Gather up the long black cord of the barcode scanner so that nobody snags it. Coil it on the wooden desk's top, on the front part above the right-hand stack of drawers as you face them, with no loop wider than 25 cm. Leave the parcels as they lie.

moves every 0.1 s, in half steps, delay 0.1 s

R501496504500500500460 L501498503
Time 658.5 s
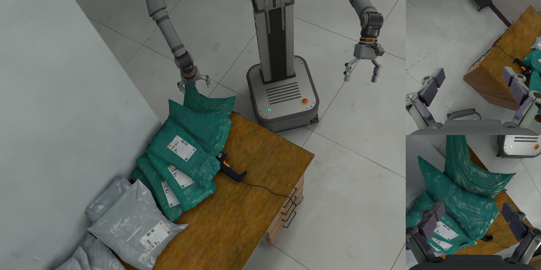C563 R414875484500600500599500516106e392772548 L587848454480565427408462492106e592832574

R505500504498500499460
R512504502495502496460
R528512497490506492500
R547522492485510487460
R565530488478516482460
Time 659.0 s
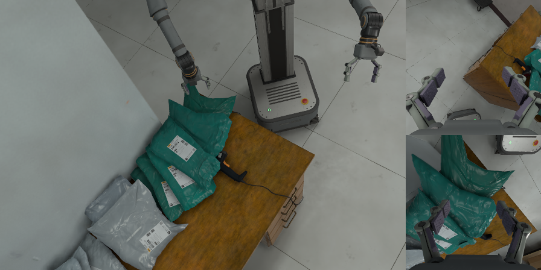C563 R418878483504600495599496513075e392778551 L587848454480565427408462492106e592832574

R579534484475520479467
R586534482472522476500
R588534481473524474500
R587530480475526475500
R587528480476528477500
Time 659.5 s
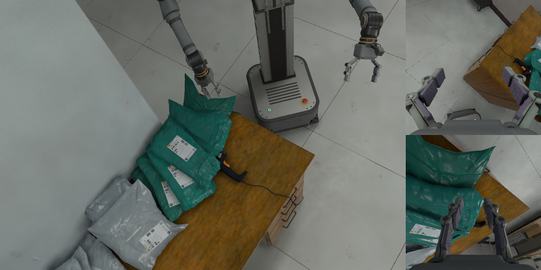C563 R435885479518596477598481500042e398795561 L587848454480565427408462492106e592832574

R584526481476528477500
R582524481478530478500
R578524479480532477500
R578524479480532477500
R578526479482534479500
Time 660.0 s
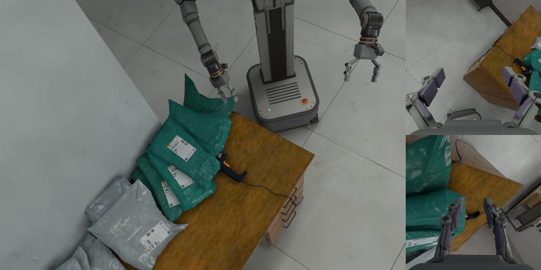C563 R453891475526586456591463482042e414815573 L587848454480565427408462492106e592832574

R578526479483534480500
R580530480485536480500
R586532482485536482500
R592536482486536485500
R600538482489534488500
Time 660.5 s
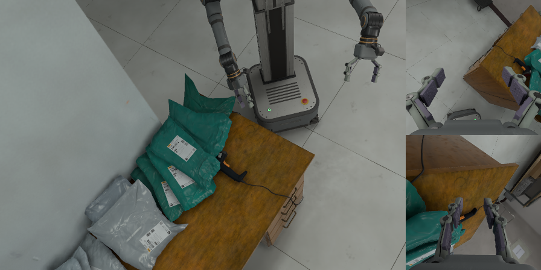C563 R471899469524575439577447464042e440828580 L587848454480565427408462492106e592832573

R602536483491528489500
R602532485492520491500
R583524489495512496500
R561514495496506499500
R532506498
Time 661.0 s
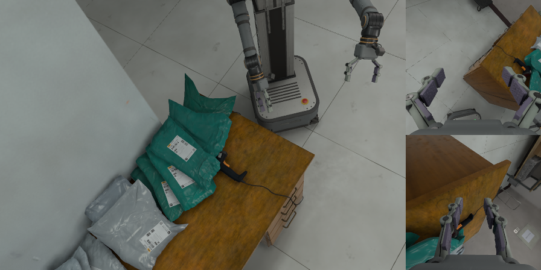C563 R493906466517570431566440455042e469833579 L587848454480565427408462492106e592832573

R513502500
R501500503
hold
hold
hold
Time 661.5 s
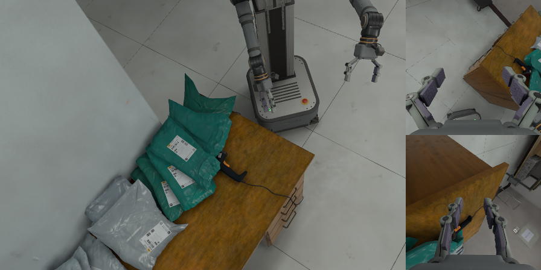C563 R496907466517570430566440455042e473832578 L587848454480565427408462492106e592832574

hold
hold
R497496501
hold
hold
R499498504
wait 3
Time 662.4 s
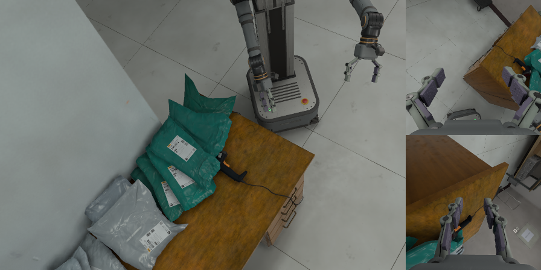C563 R496906466517570430566440455042e473832578 L587848454480565427408462492106e592832574

R499502502 L499502502
R499510502e499510497 L499508502e501510498
R500518500e499520497 L499516502e501520498
R498524499e498530499 L499524502e501528498
R498530499e498536499 L499530502e501534498
R497538501e498542499 L499538502e500542500
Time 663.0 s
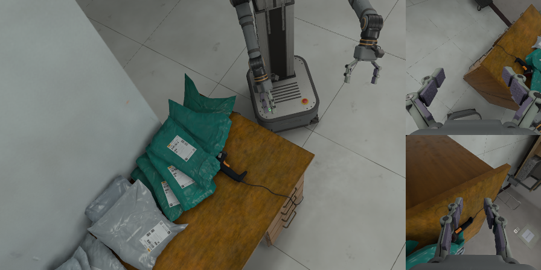C563 R496911466517570430566440455042e473837578 L587852454480565427408462492106e592836574

R499546502e500548500 L497546503e498548499
R499552502e499552497 L497552501e498552499
R499560502e499552496 L497558501e496552501
R499558502e497552495 L499556502e497550501
R499554502e499550496 L499554502e497550501
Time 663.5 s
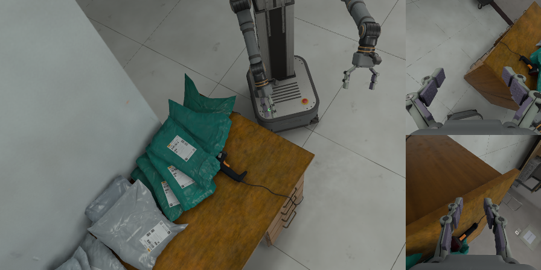C563 R496922466517570430566439455042e473846578 L587863454480565427408462492106e592845574

R499548502e498550499 L499550502e500550500
R499546502e500550500 L499548502e501550498
R499546502e498550499 L499546504e501550498
R499548502e499550497 L499548502e500550500
R499548502e498550499 L499546502e501550498
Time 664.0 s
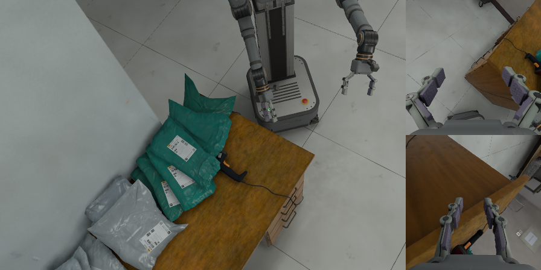C563 R496935466517570430566439455042e473859577 L587876454480565427408462492106e592859574

R497548501e498550499 L499548502e499550497
R497546501e498550499 L497546501e501550498
R499550502e499550497 L497548501e498550499
R499548502e501550498 L497548501e498550499
R499548502e501550498 L499546502e501550498
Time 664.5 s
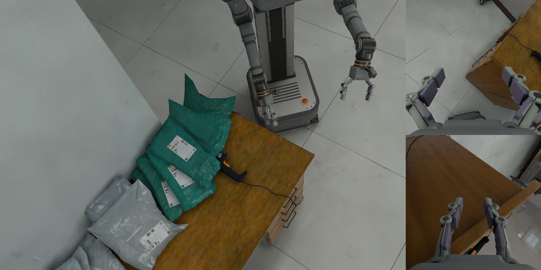C563 R496945466517570430566440455042e473868577 L587886454480565427408462492106e592868574

R499548502e499550497 L499548502e500550500
R499548502e499550497 L499548502e500550500
R499548502e499550497 L499548502e500550500
R500546500e498550499 L499546502e501550498
R499546502e500550500 L499546502e501550498
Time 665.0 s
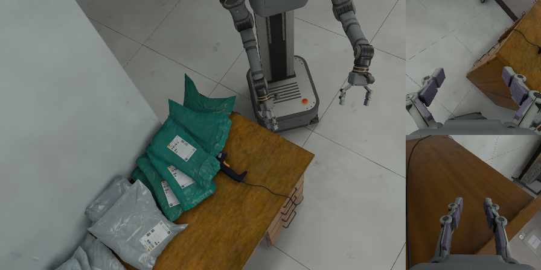C563 R496957466517570430566439455042e473882577 L587898454480565427408462492106e592881574

R499546502e500550500 L499544502e501550498
R499548502e499550497 L499548502e498550499
R499548502e499550497 L499548502e498550499
R498548499e499550497 L497548501e498550499
R498548499e499550497 L497548501e498550499
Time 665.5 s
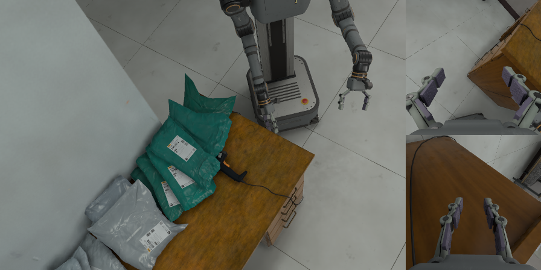C563 R496967466517570430566439455042e473890577 L587908454480565427408462492106e592890574

R499546502e499550497 L499546502e501550498
R499548502e500550500 L499546502e500550500
R499550502e500550500 L499548502e500550500
R499548502e500550500 L499546502e501550498
R499548502e499550497 L499548502e500550500
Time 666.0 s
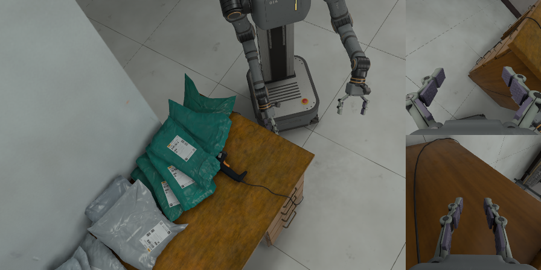C563 R496979466517570430566440455042e473902577 L587920454480565427408462492106e592901574

R499546502e500550500 L499546502e500550500
R500546500e500550500 L499546502e501550498
R500548500e499552497 L499548502e498550499
R500550500e499550497 L497548501e498550499
R499548502e498550499 L497546501e499550497
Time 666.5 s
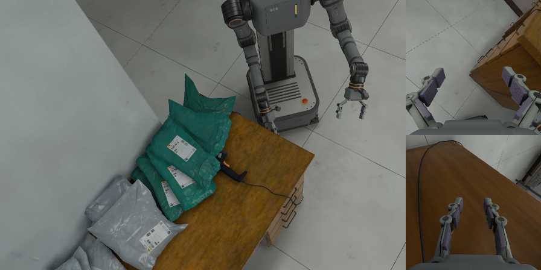C563 R496990466517570430566440455042e473913577 L587931454480565427408462492106e592913574

R497546501e498550499 L499548502e501550498
R499548502e498550499 L499548502e501550498
R499548502e500550500 L499548502e501550498
R500542500e499550502 L500542500e501550498
R500534500e501548504 L500534500e504548495
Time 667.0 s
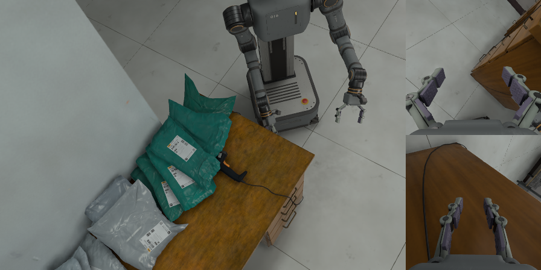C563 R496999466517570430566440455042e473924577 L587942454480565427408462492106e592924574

R500526500e501538503 L499526502e503538497
R499520502e499526502 L499518502e501526498
Re498514499 L497510501e498514499
R499506502
hold
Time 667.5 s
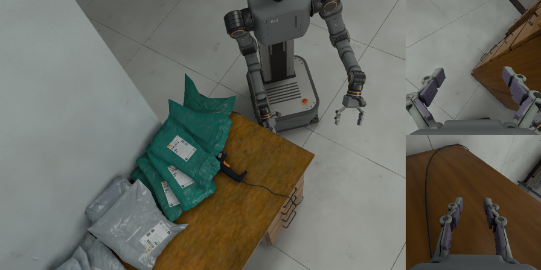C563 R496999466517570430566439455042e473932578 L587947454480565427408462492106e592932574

hold
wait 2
R500502500 L499502502
R500510500e499512497 L499508502e500510500
R500520500e498522499 L499518502e500520500
R497528501e498532499 L499530502e501532498
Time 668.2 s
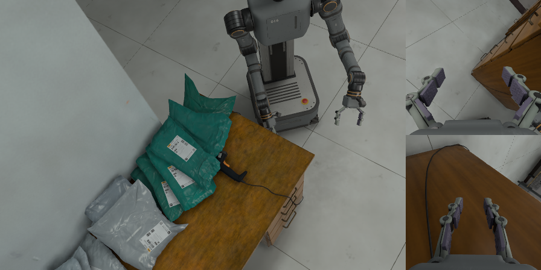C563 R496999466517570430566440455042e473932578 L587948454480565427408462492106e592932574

R497536501e498540499 L500538500e501540498
R499546502e498546499 L500546500e500546500
R500556500e499550496 L499554502e497550501
R500560500e498552493 L499558502e497550503
R500554500e499550496 L499554502e497550501
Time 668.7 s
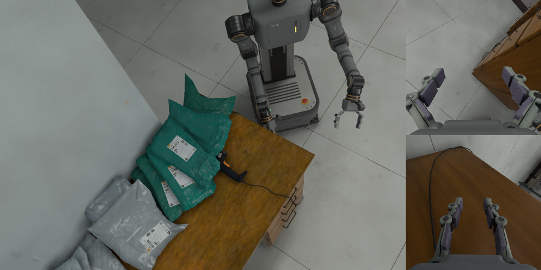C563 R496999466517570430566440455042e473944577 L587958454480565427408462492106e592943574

R499550502e498550499 L500548500e498550499
R499546502e500550500 L499546502e501550498
R499548502e500550500 L499548502e500550500
R499548502e498550499 L499550502e500550500
R500548500e500550500 L499548502e498550499
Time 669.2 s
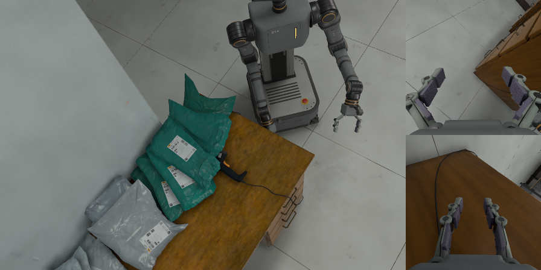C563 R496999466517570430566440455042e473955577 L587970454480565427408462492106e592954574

R500548500e498550499 L499548502e498550499
R500548500e500550500 L497546501e499550497
R499550502e498550499 L500548500e499550497
R499548502e498550499 L500548500e501550498
R499546502e500550500 L500546500e501550498
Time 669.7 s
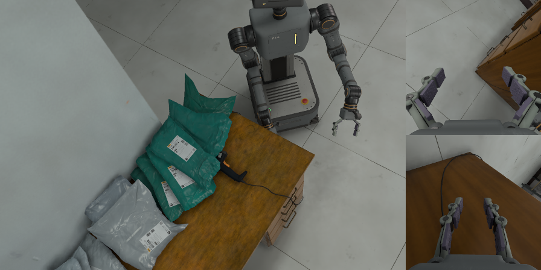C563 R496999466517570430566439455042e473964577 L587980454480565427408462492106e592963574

R500548500e498550499 L499548502e500550500
R500548500e499550497 L499546502e500550500
R500548500e498550499 L499546502e500550500
R500548500e498550499 L500548500e498550499
R499546502e500550500 L500546500e499550497
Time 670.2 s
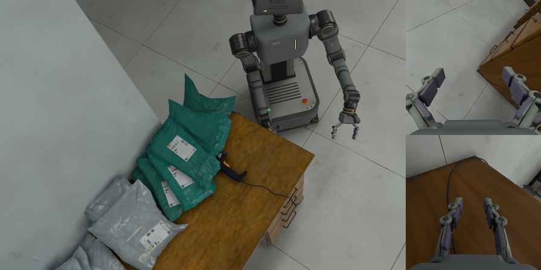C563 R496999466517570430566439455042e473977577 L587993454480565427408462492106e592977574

R500548500e498550499 L500548500e498550499
R500548500e498550499 L497548501e500550500
R500550500e498550499 L499548502e500550500
R499548502e498550499 L499548502e500550500
R499548502e498550499 L499548502e500550500
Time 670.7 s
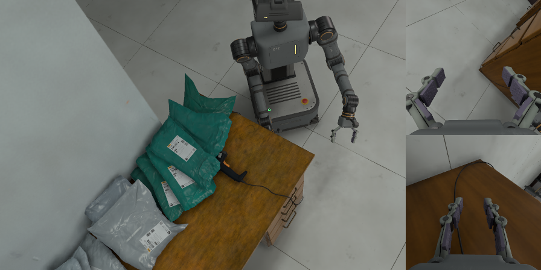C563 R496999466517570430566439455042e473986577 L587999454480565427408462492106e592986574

R499548502e498550499 L499548502e498550499
R500548500e498550499 L500546500e498550499
R500546500e498550499 L500546500e501550498
R500546500e500550500 L500546500e501550498
R500544500e500550500 L499546502e501550498
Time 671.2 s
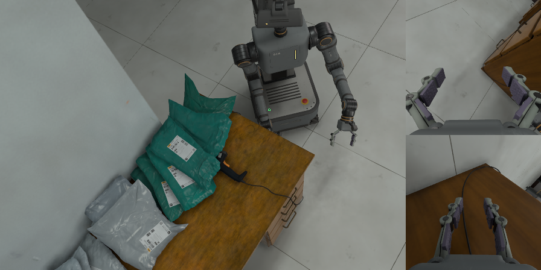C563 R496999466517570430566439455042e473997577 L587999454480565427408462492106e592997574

R500542500e499550502 L499540502e501550498
R500534500e501546504 L500532500e503546497
R500524500e501534504 L500522500e501534496
R500514500e499520502 L498512499e501520498
hold
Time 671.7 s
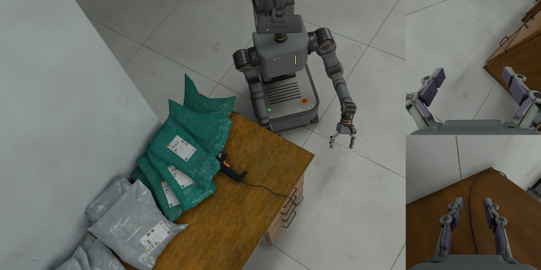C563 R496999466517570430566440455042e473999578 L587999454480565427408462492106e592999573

hold
hold
R501506496
R506516489501500498500
R513536479
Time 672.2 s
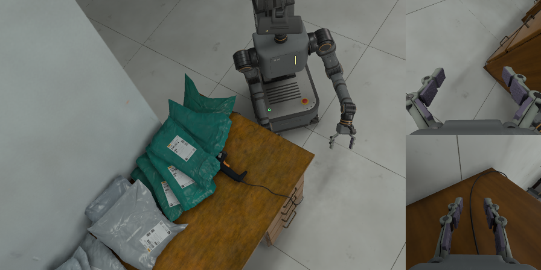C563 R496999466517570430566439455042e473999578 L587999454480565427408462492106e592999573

R521554469503500499500
R526566460
R527572456502500501500
R527570456504500501500
R526564460
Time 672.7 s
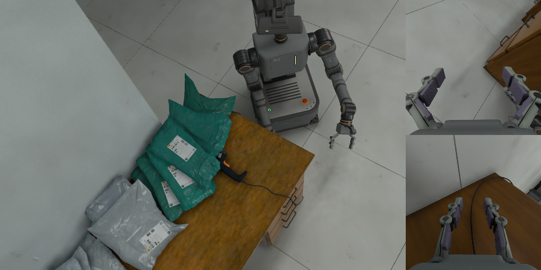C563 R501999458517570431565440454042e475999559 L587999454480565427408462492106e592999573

R519554460504500501500
R512544464
R505530466504498499500
R500520473
R496512480
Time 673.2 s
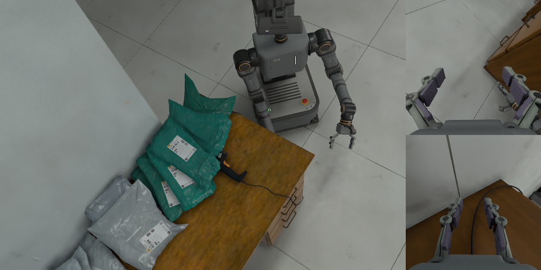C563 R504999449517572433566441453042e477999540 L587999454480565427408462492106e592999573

R496506488503500499500
hold
hold
R500500500
hold
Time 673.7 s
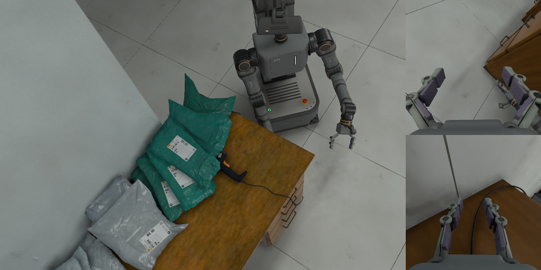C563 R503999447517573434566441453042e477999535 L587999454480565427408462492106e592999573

hold
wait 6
R499496497
R498496493
R497496489
R496496488
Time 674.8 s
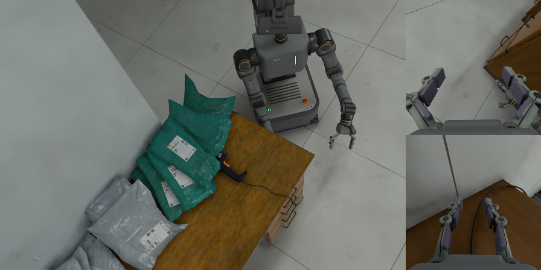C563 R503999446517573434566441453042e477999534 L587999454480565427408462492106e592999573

R496496488
R493496489
R494496487
R493496489
R493496489
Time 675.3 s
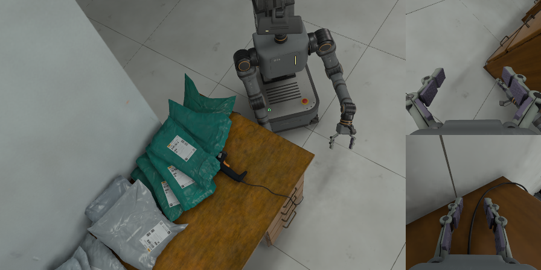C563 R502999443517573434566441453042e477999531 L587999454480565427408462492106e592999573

R493496489
R490498491
R490496491e499490479
R492496491e498490480
R500496500e499500502
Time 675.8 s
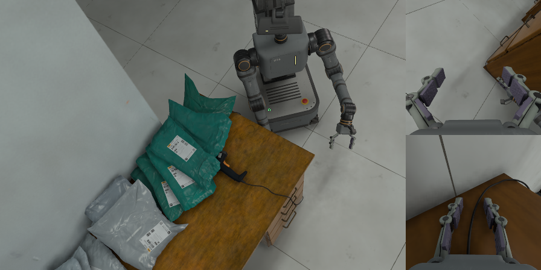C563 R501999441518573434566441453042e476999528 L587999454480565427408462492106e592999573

Re499506508
hold
hold
hold
hold
